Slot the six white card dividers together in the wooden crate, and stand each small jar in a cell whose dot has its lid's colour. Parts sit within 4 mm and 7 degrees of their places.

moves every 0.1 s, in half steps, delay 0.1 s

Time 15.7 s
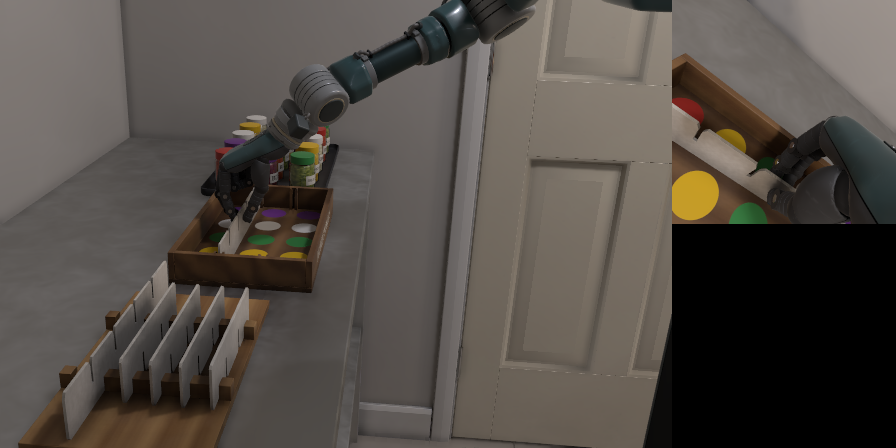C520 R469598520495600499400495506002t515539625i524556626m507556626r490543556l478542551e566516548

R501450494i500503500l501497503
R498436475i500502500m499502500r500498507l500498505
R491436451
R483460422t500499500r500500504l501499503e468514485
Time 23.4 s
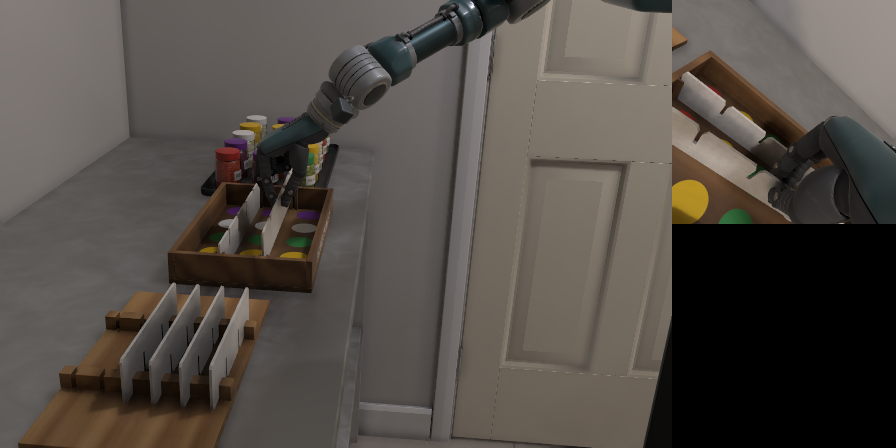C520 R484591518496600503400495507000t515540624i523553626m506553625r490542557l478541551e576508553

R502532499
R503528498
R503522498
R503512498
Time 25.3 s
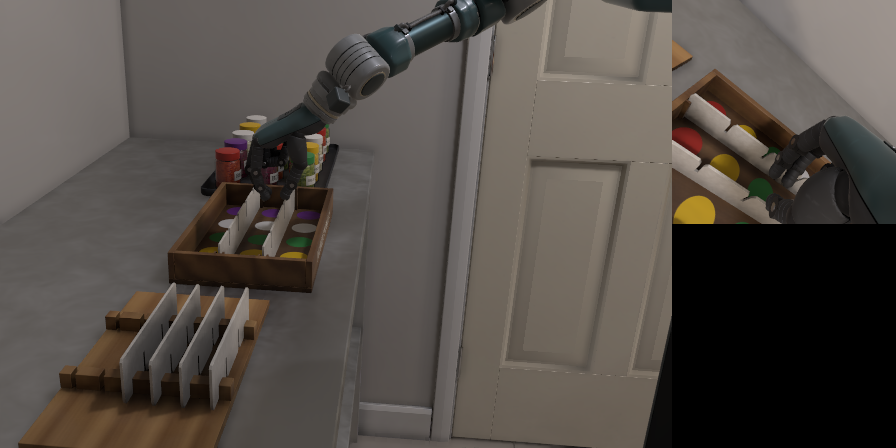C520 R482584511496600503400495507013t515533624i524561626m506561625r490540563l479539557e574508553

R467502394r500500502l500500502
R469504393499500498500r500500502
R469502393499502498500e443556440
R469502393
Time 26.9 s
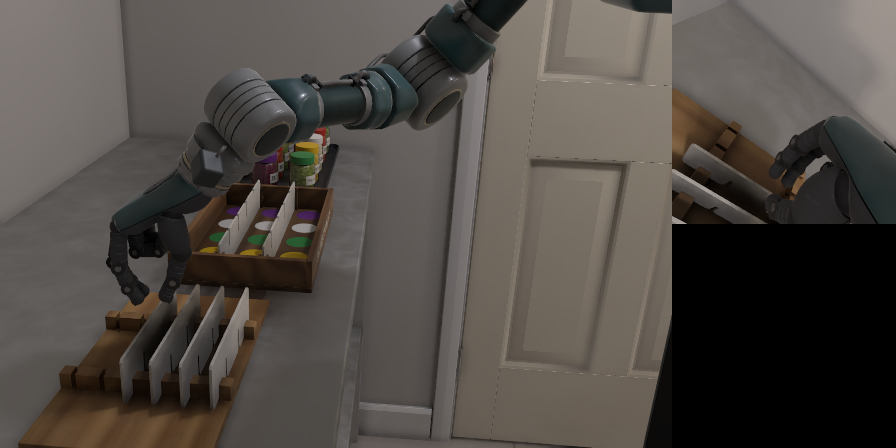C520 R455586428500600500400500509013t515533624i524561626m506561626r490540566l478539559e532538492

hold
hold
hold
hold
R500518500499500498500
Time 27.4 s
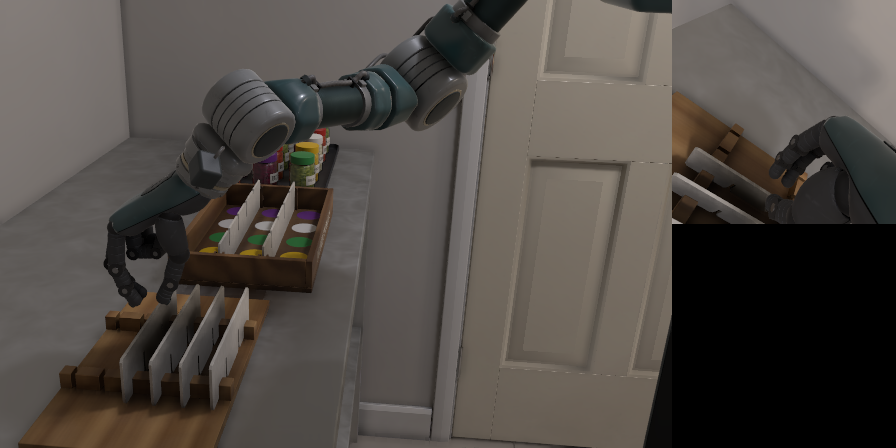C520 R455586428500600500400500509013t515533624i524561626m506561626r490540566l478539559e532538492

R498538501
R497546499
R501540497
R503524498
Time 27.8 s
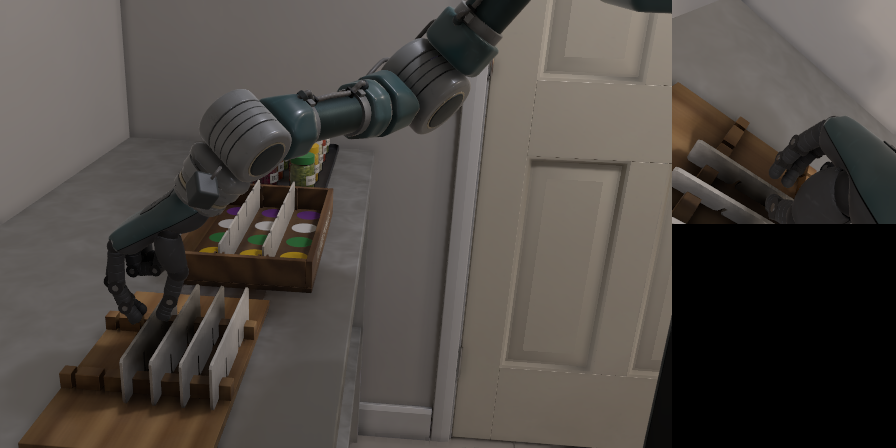C520 R455593428501600500400501509013t515533624i524561626m506561626r490540566l478539559e533539491

hold
hold
hold
hold
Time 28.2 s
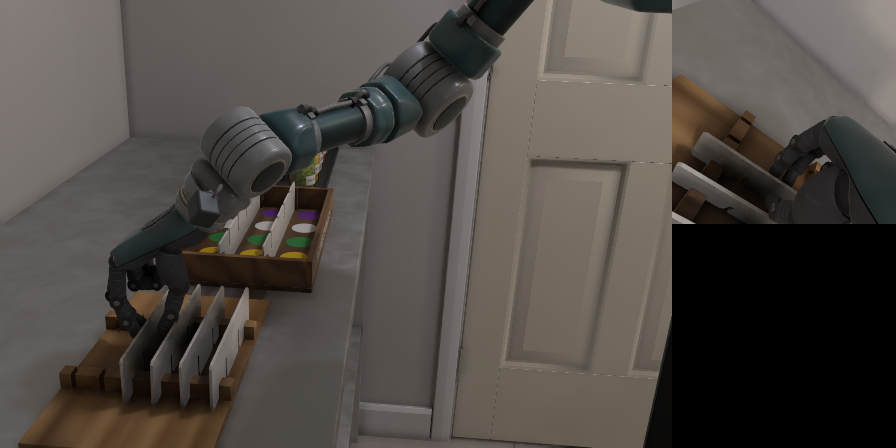C520 R455596428500600500400500509013t515533624i524561626m506561626r490540566l478539559e533540490

hold
hold
R499498498
hold
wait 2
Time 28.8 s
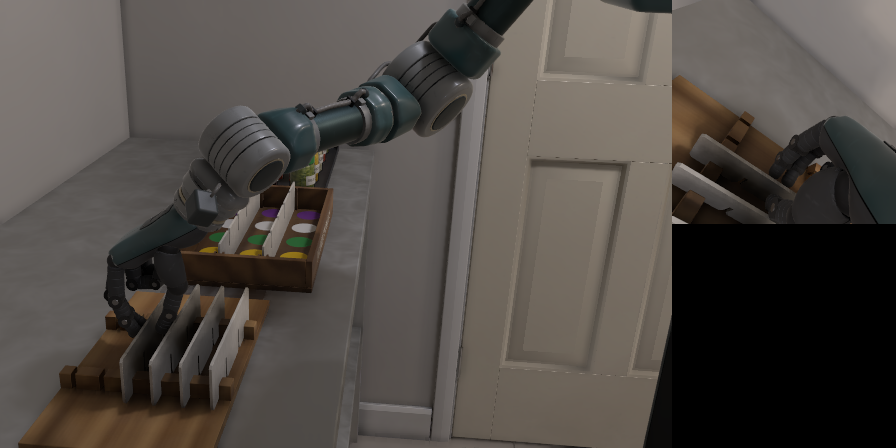C520 R454596428500600500400500509013t515533624i524561626m506561626r490540566l478539559e533540490

Rt500502501i500496500m500496500
Rt500504501i500494500m500495500
Rt500505500i500494500m500494500
Rt500507500i500493500m500494500
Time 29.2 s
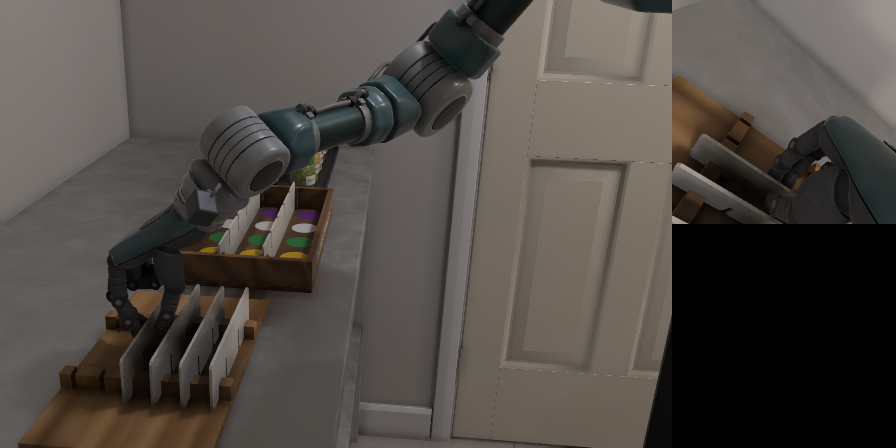C520 R454596428500600500400500509006t515535625i524556626m506557626r490540566l478539559e533540490

R503494498t500506500m500495500
R503472498t500502499i500497499m500499499
R502448503500502500500t501509496i499495497m500496497r500500499l501500499
R505424514500506500500t502516493i498493496m499493496r500500497l501500497e486486522
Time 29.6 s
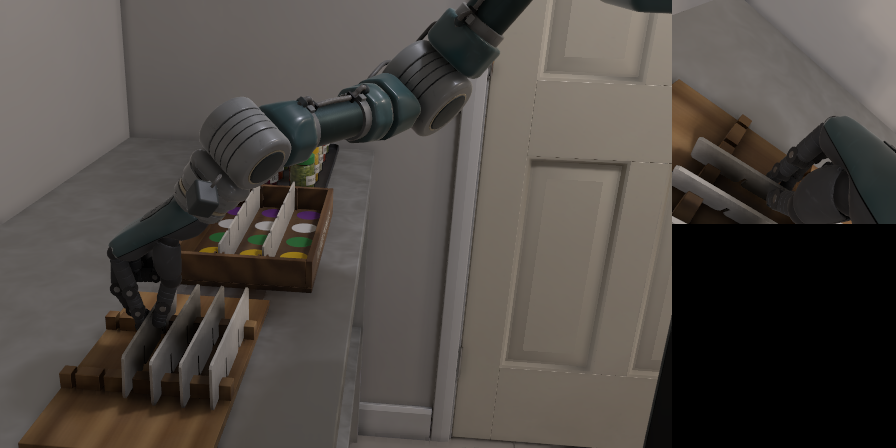C520 R455590429500600499400500509000t514537625i524551626m506553625r490540566l479539559e533539492

R510418532500514500500t503522491i498493496m499492496e490486531
R514444563503526501500t503520492r500500497l501500497
R521480585503534501500t503519493i497491497m499491496r500500497
R524498597500538500500l500500498
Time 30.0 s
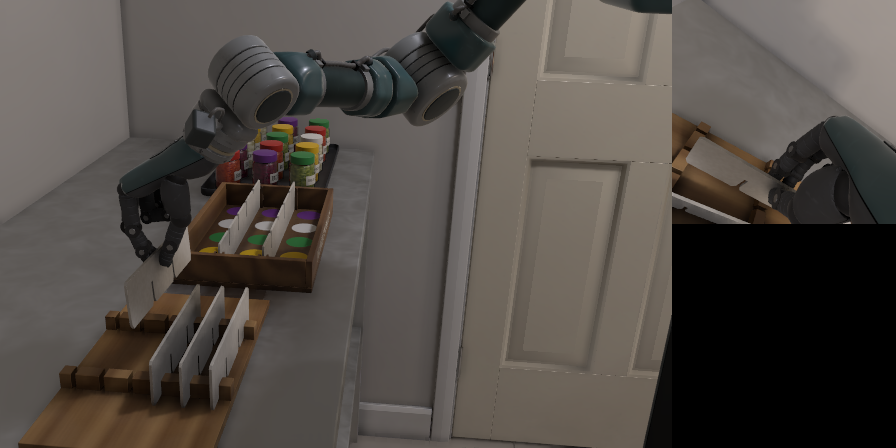C520 R457579441500600500403500526000t515540624i524552626m506553625r490540562l479539555e534539499

R523500598500540500500i497490496r500500497l500500498
R522500596503540501500e528500541
R521502595503538501500m500491495r500501497l500501498
R522500596503538501500
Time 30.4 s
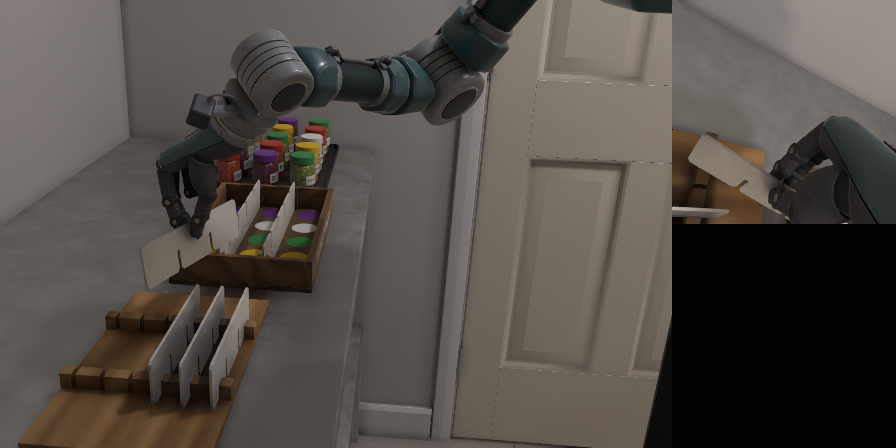C520 R461579460499600501413499550000t514540624i523552626m505553625r490540559l479540553e540540506

R523500595502540499500
R523498595502540499500r500501499l500501499
R521500595503538501500e525494536
R522500596503538501500e522492536
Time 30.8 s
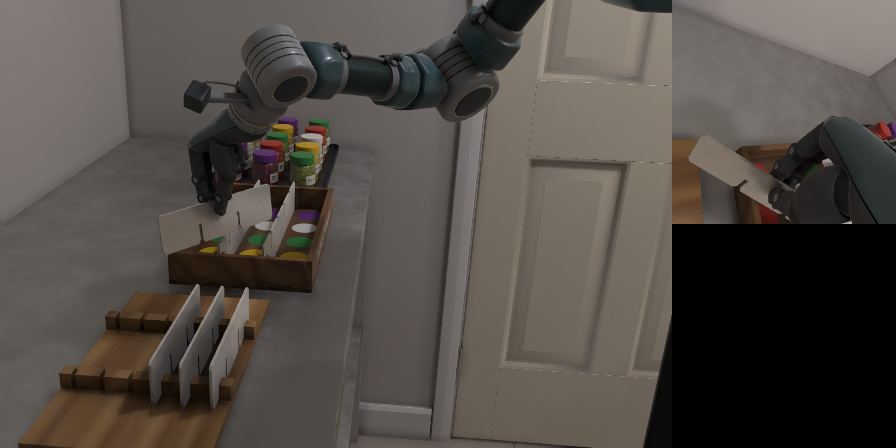C520 R466579484500600502434499575000t514540624i523552626m506552625r490541557l478541552e549539516

R522498596503538501500t502518493r500501499l500501499e524492532
R522498594501540502500e523492528
R522498594501540502500
R522500596502538499500
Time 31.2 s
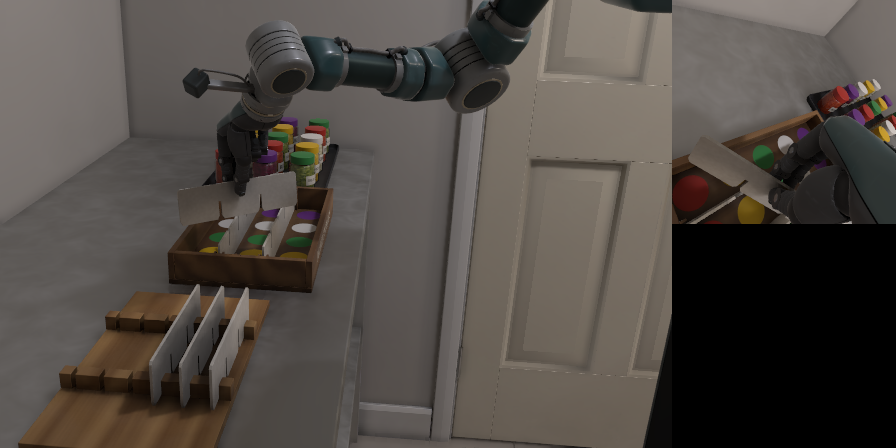C520 R471579505499600502459498591000t514540624i523552626m506552625r490542556l478542551e554538522

R522500596502538499500
R522498594503538501500
R522498594503540501500e511488524
R522498594501540502500e508486523
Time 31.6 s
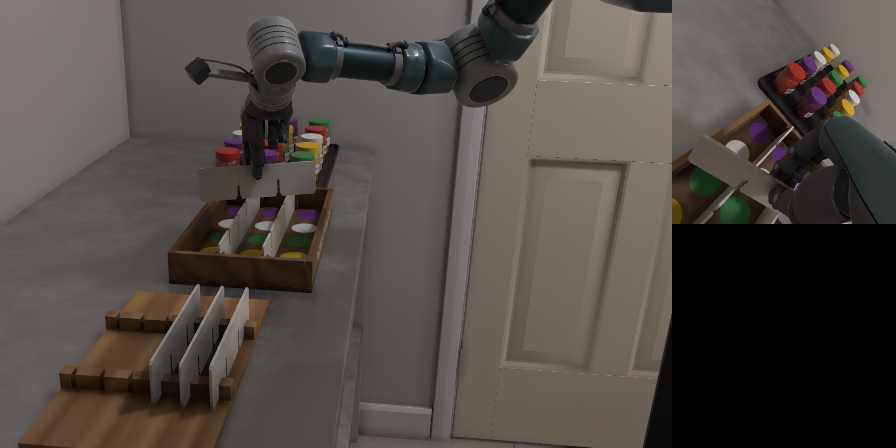C520 R476579526501600503486497599000t514540624i523552626m506552625r490542556l478542551e558536527

R520498590501536502500e505488518
R517506568502528499500e504492509
R511510545502518499500
R506506520501510502500
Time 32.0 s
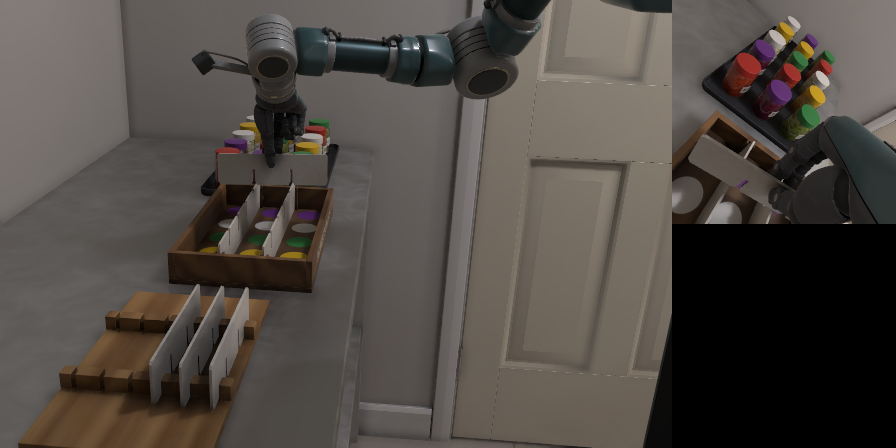C520 R479580541501600503507496600000t514540624i523552626m506552625r490542556l478542551e559534529

R503500505
hold
hold
R498504497508498502500
R495508496514498503500
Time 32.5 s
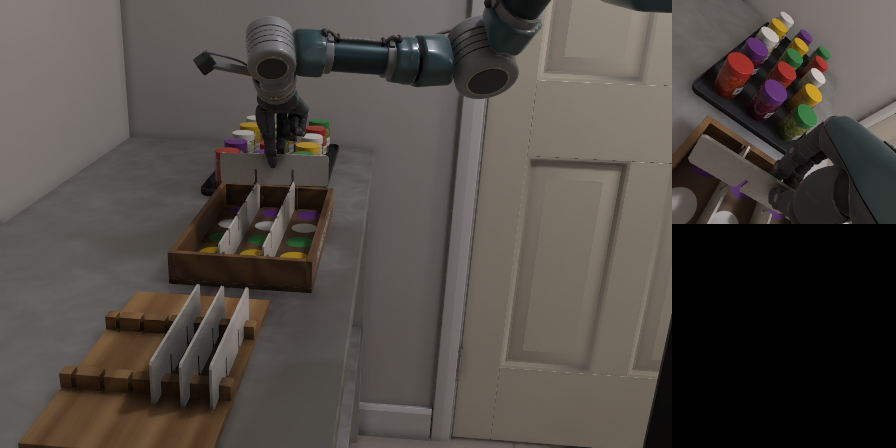C520 R479581542501600504509496599000t514540624i523552626m506552625r490542556l478542551e559534529

R495514496511500502500
R499516498507500503500
R501520497
R503524498
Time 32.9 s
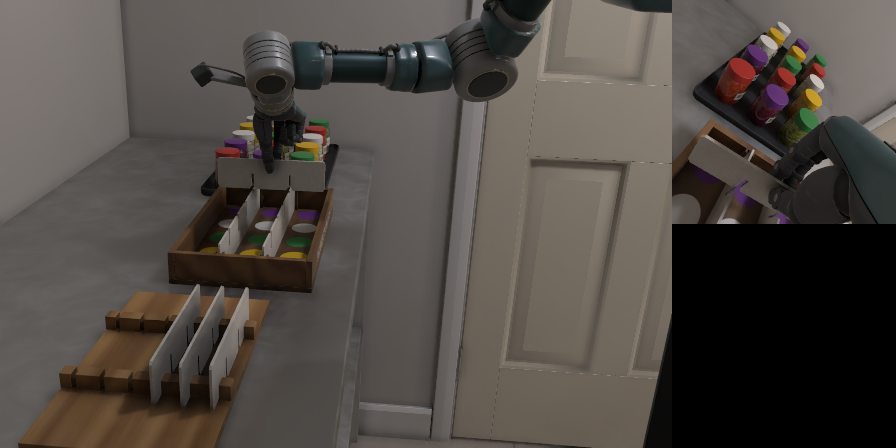C520 R478584543499599512509489599000t514540624i523552626m506552625r490542556l478542551e558536528

R502532499
R502540499
R501544497
R502540496
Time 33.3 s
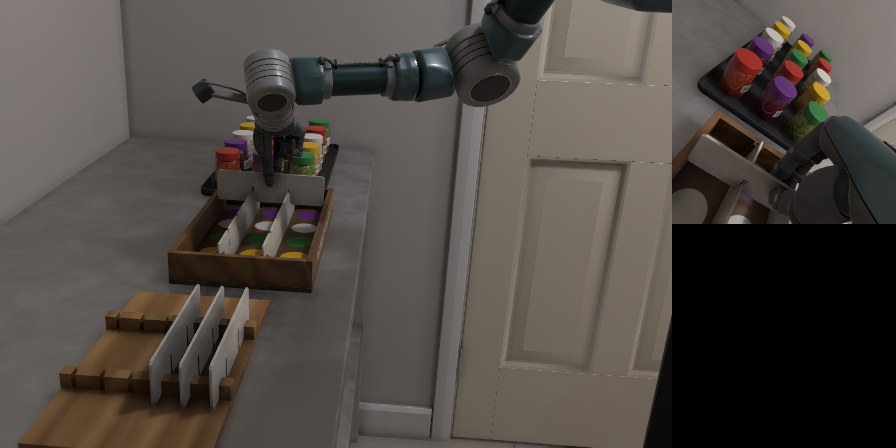C520 R478590543499599512509489599000t514540624i523552626m506552625r490542556l478542551e558537526

R503532498
R503522498
R503510498
hold
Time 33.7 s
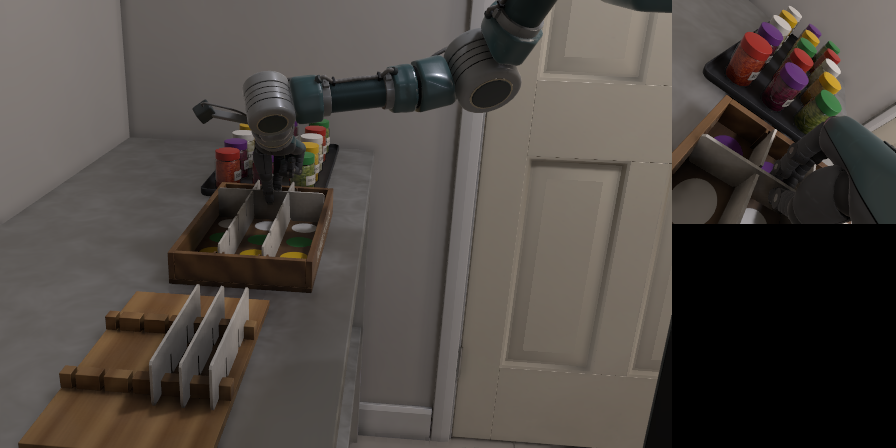C520 R478597543499599512509488599000t514540624i523552626m506552625r490542556l478542551e558538524

R501506497
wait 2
R501502497t501514495i499492497m500494497r500501500
R501500497t500505499i500497499m500498499
Rt500499500i500501500m500501500r500499500
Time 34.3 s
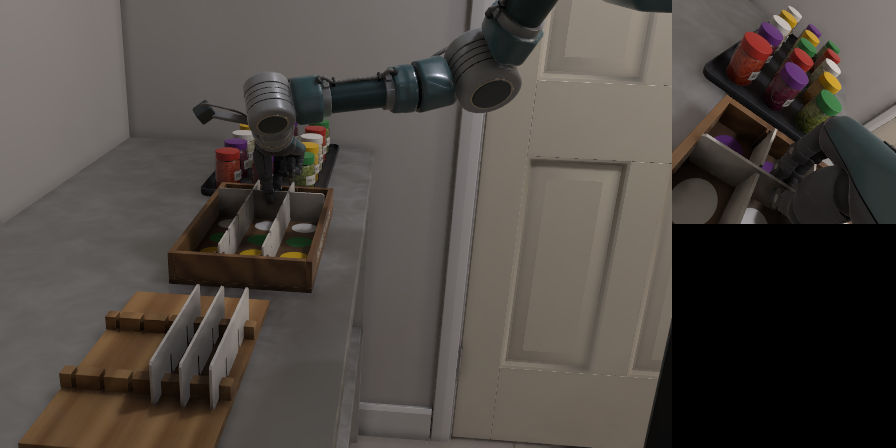C520 R478597543499599512509488599000t514539624i524553626m506553625r490543556l478542551e558538523

Rt500499500r500499500
R502500496t500498500i500502500m500502500
R503494498t500498500i500502500m500502500
R503472498t501495500i500508501m500506500r500500501l500499501e500490514
R501450494t501497500i500506500r500498503l501497503
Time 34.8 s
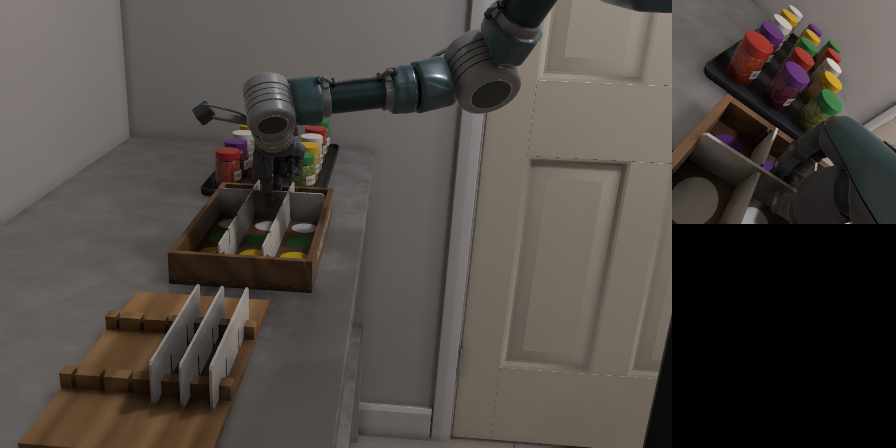C520 R478597543499599512509489599003t514537624i523555626m506555625r490542556l478542551e558538524

R499436477500492500500t501498500i500504499r500499506l501497504
R496436452499482498500r500499504l501499505
R493460425501472497500l500500503
R492488409501464497500r500500502l500499503
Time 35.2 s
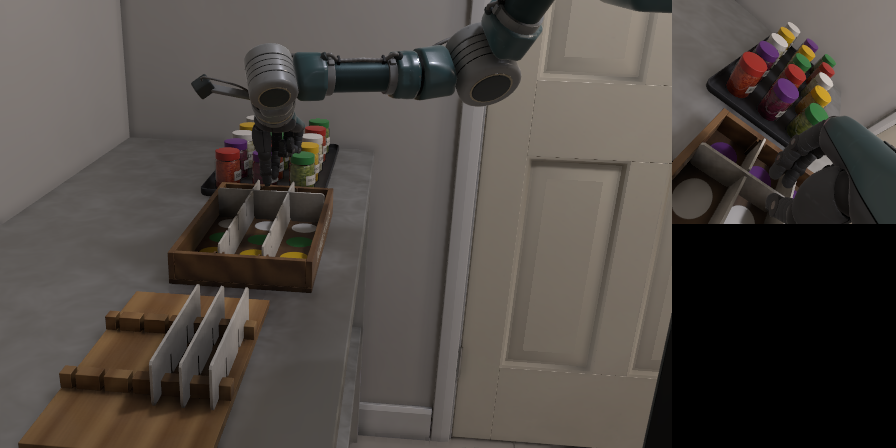C520 R477584536498599511500489599012t515534624i523561625m506560625r491540561l479539556e559537526

R491502400498462497500l500500502e498508489
R489502401498462497500r500500502e492506488
R487502402499462498500i500499500r500500502l500500502e490506485
R489502401497462499500
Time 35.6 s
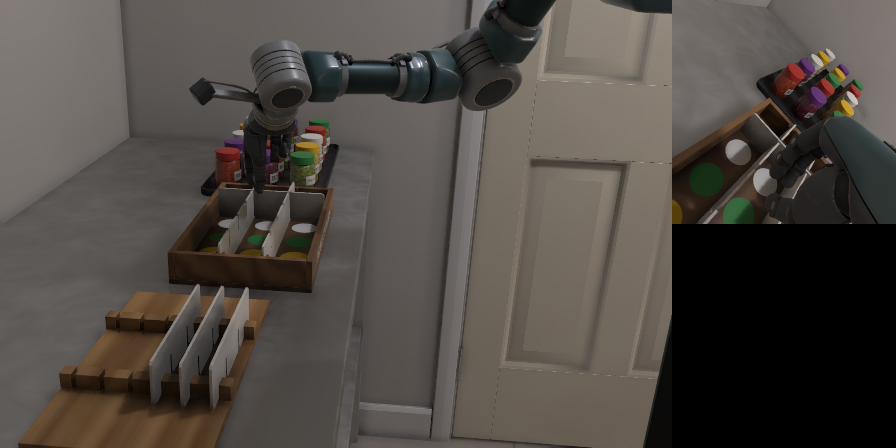C520 R474584515498600510472490595012t515534624i523561625m506560625r491540564l478539558e557538523

R489502401496462498500r499500502
R489502401498462497500
R490502403498462497500r500500501
R490502403498462497500e479504480
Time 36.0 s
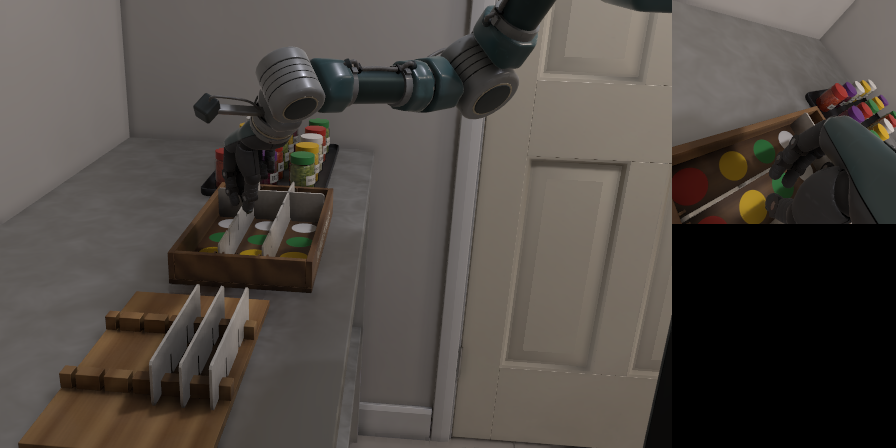C520 R471585494497600507446492584011t515534624i523560625m506560625r490540566l478539560e554541518

R489502401499462498500e475502478
R489500401497462499500e476504475
R489502401496462498500e478504471
R490502403498462497500e474502469
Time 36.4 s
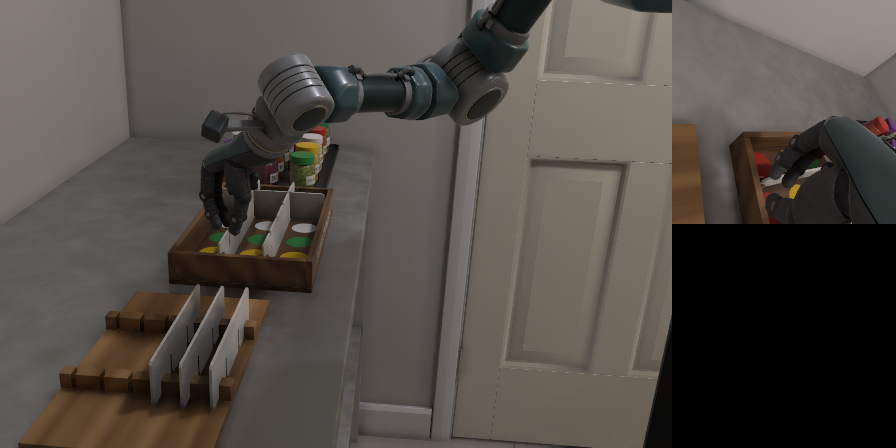C520 R469585476497600505427494568011t515534624i523560625m506560625r490540566l478539560e550541514

R490502403498462497500e473502467
R490502403499462498500e472502466
R489502401497462499500e471498464
R489502401496462498500e470496462
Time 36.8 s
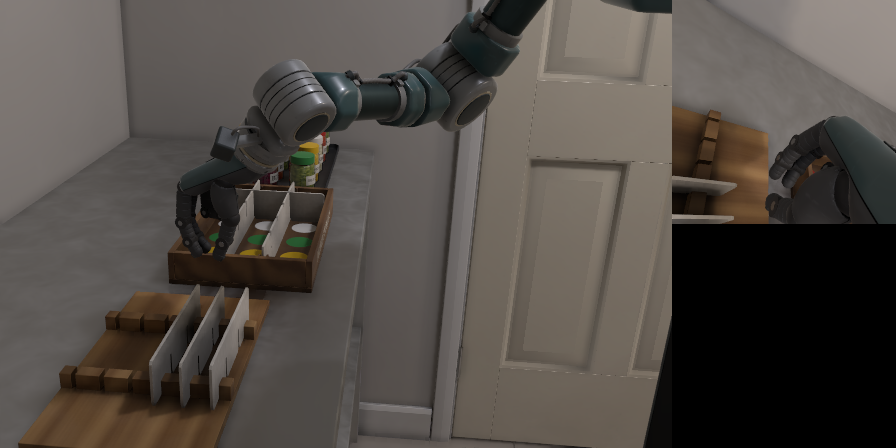C520 R466586452498600503409497541011t515534624i523560625m506560625r490540566l478539560e542542504

R490502403498464497500e469496461
R491502407499464498500e469494461
R492500423497470499500
R495498446497480499500
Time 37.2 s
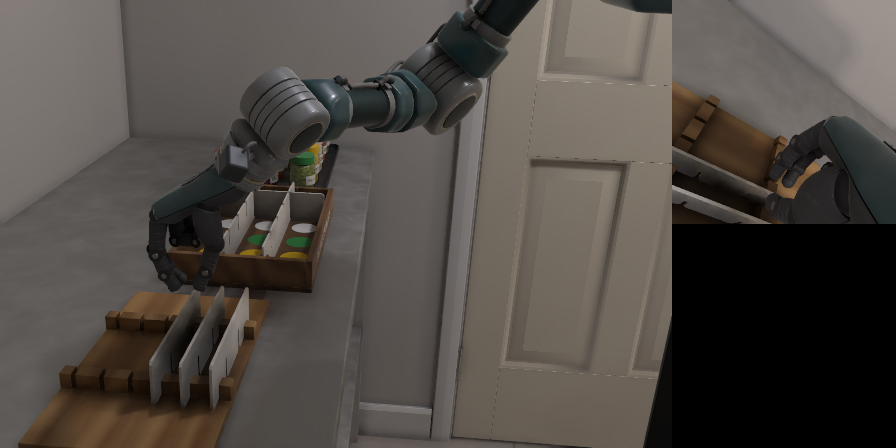C520 R463586432499600501401499515011t515534624i523560625m506560625r490540566l478539560e536541496

R500500471499490498500
R502500492500496500500
hold
hold
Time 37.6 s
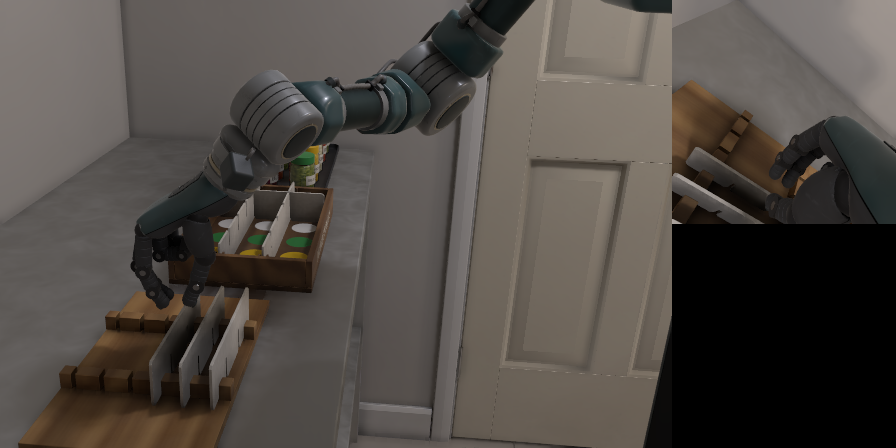C520 R463586427500600500400500508011t515534624i523560625m506560625r490540566l478539560e535540494

R500518500
R497538499
R499546498
R502540499
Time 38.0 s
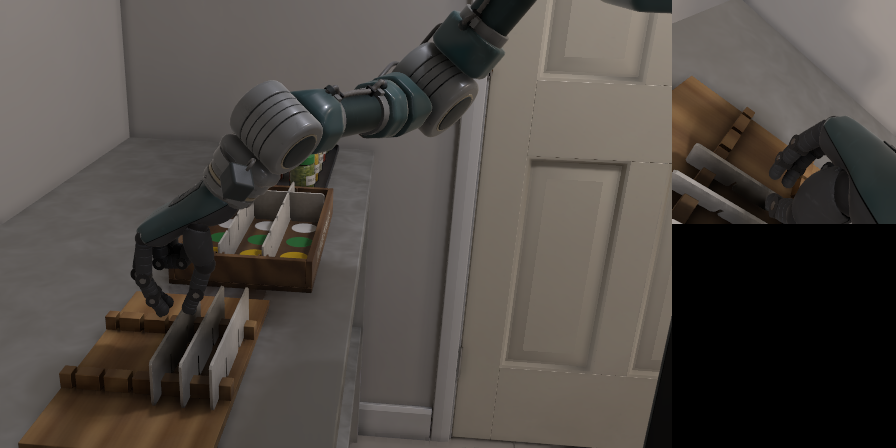C520 R462592428500600500400500508011t515534624i523560625m506560625r490540566l478539560e536541493

R503524498
hold
hold
hold
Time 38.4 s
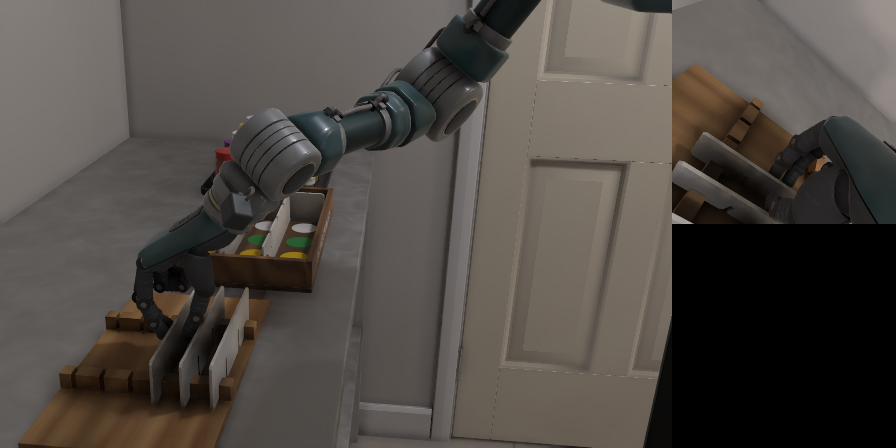C520 R462596428500600500400500508011t515534624i523560625m506560625r490540566l478539560e537542493

Rt500505500i500496500m500495500
hold
Rt500505500i500495500m500495500
Rt500505500i500495500m500495500
Rt500505500i500495500m500495500
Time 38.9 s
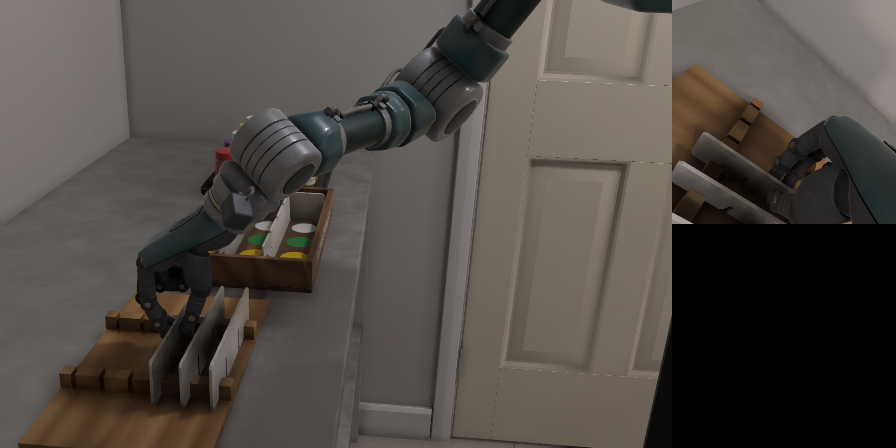C520 R462596428500600500400500508001t515539625i524555626m506555626r490540566l478539560e537542493

Rt500504499i500499499m500499499
Rt501511496i499496498m500496497r500500498l501501498
Rt502518492i498493496m500493495r500500497
R502486499t502518492i498491496m499491495r500500497l501501497
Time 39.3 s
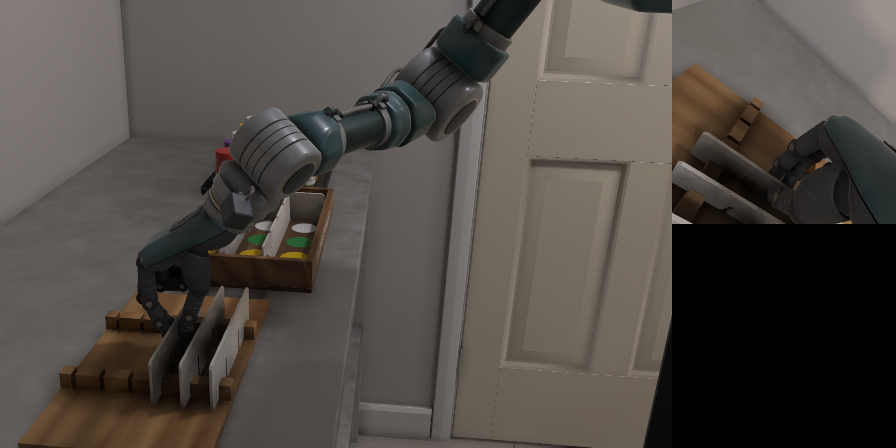C520 R462596428500600500400500508000t515540625i524554625m506554625r490540565l479539559e537542493

R502462499t502518493i498490497m499490496r500500497
R503436505498504501500i498491497m499491496r500500497l500500498e486488515
R504418517500510500500r500500497l500500498e485484520
R507428539500520500500r500500497l500500498e494490523
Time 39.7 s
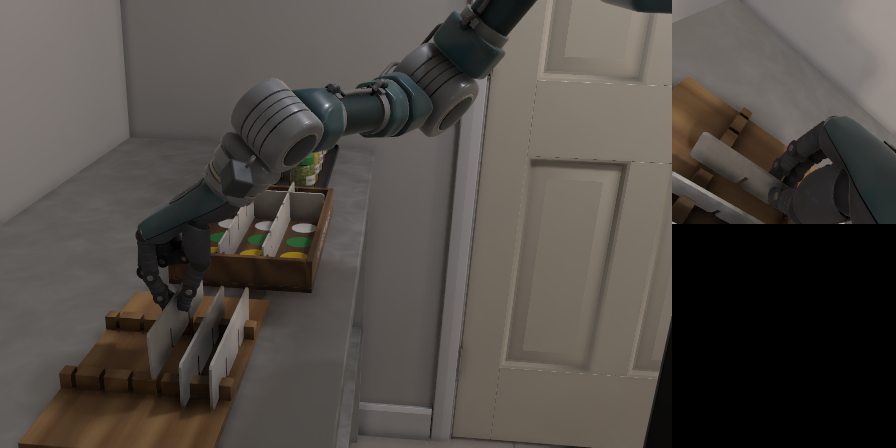C520 R462586429499600499401499510000t515540624i524553625m506553625r490540561l479540556e536541495

R511460563500530500500e512500528
R515490579502536499500r500501497l500501498e523506530
R514500585503538501500e526506531
R514500585503540501500e525504529
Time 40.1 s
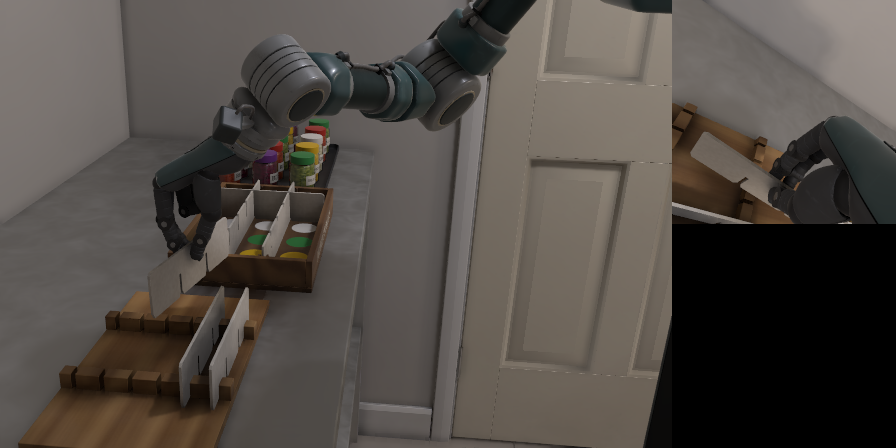C520 R465579445499600500407499536000t515540624i523553625m506553625r490541557l478541553e539541502

R513500583503540501500r499501499l500501498e523504528
R513500580503538501500e522502526
R514498582501538502500e522502526
R514500582500538500500r500502499e521500524
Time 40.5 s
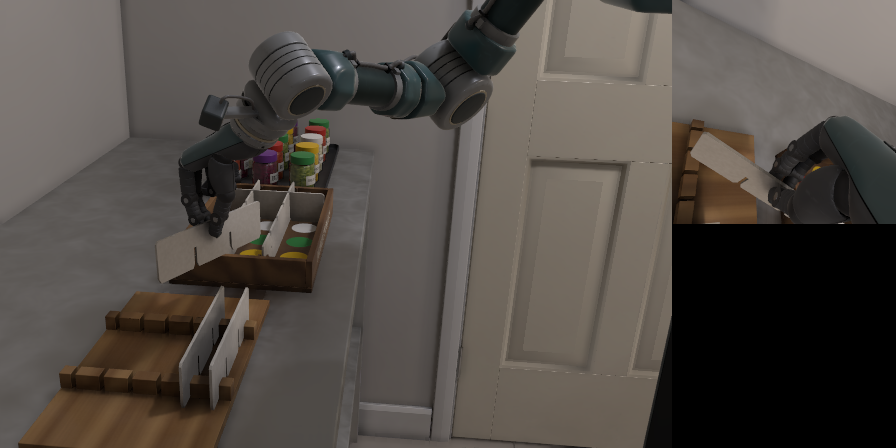C520 R467579461499600501419498558000t515540624i523553625m506553625r490542556l478542551e543541507

R513500583502540499500e520498523
R513500583503540501500e519498521
R513498580503538501500e517498522
R514498582503538501500e516498520
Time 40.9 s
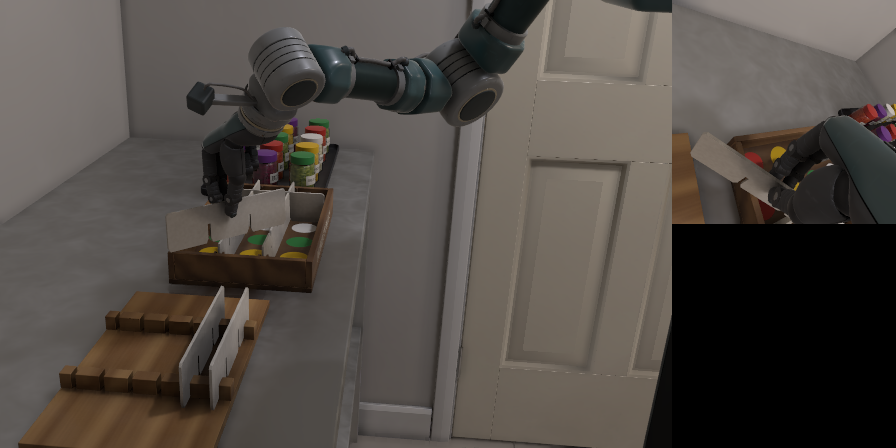C520 R470579482499600502442498581000t515540624i523553625m506553625r490543556l478542551e549541513

R513498583503538501500e515496519
R513500583501538502500e513496520
R514500582501538502500e512496518
R513500580503538501500e508494516
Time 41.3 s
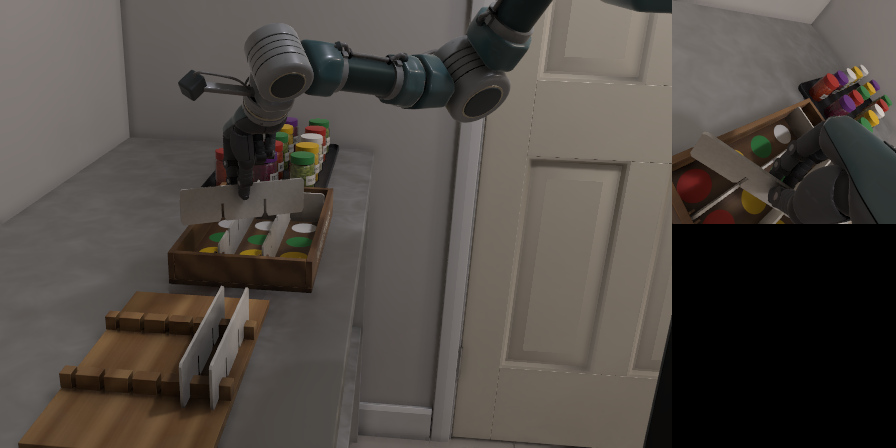C520 R473579501499600503467497594000t515540624i523553625m506553625r490543556l478542551e553540517

R513498580502540499500
R513498580500540500500
R513498580501538502500
R512502571503532501500
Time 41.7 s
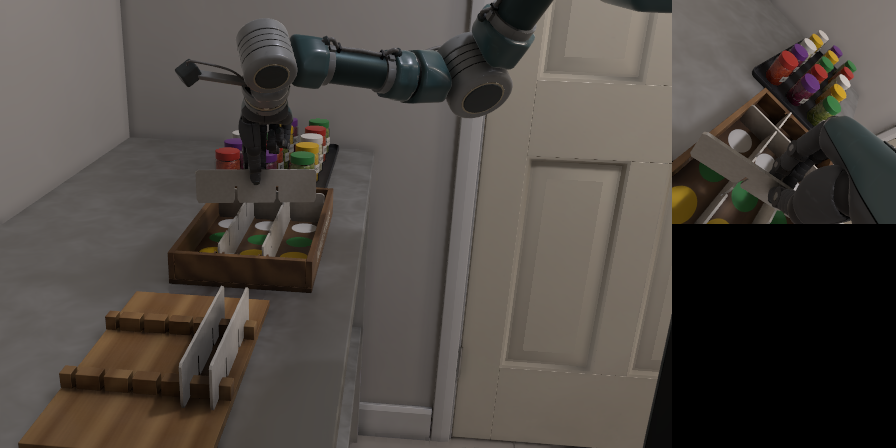C520 R475579516500600503493497600000t515540624i523553625m506553625r490543556l478542551e554539519

R510508554503524501500
R507510532503516501500
hold
hold
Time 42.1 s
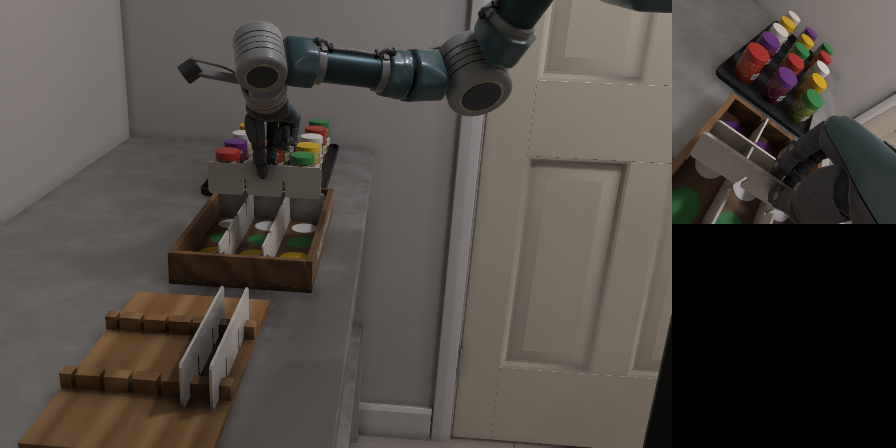C520 R477581527501600505509495599000t515540624i523553625m506553625r490543556l478542551e554539521

hold
hold
R502508499498498501500
R501518502498496501500
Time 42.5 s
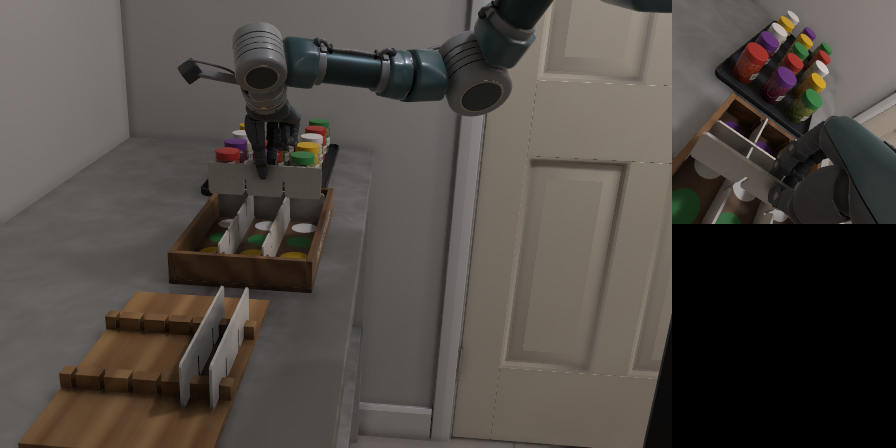C520 R476581527501600505508495600000t515540624i523553625m506553625r490543556l478542551e554539521

R503522501e503500505
R502524499e501500502
R501530497
R502540496
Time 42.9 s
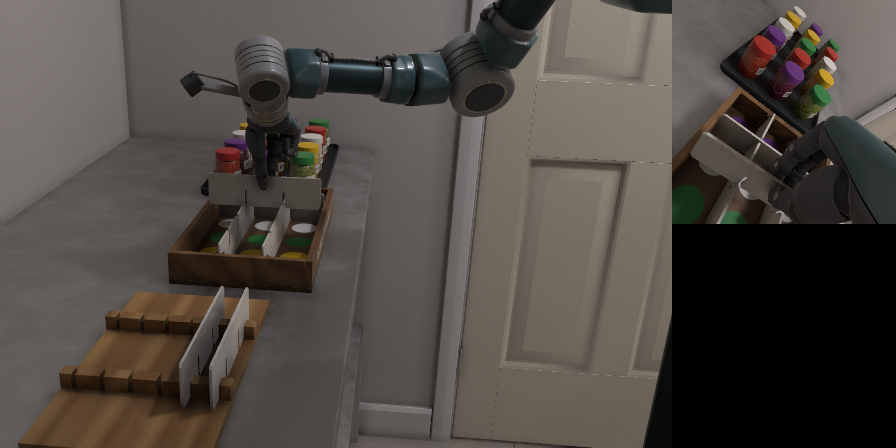C520 R476586527500600504507496600000t515540624i523553625m506553625r490543556l478542551e555539521

R503546498
R502544499
R502536499
R503526498
